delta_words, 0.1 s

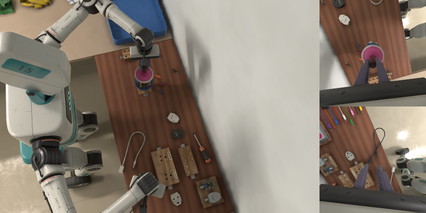R 24 1283 109, 0 100 1, -95 0 30, 29. L 2 1278 696, 0 100 0, -99 0 -13, 21. Base. Camera 1514, 6 93 36, 100 -6 0

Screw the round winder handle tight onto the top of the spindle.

R right 0 L away 1 cw 28 close 21 B500500500
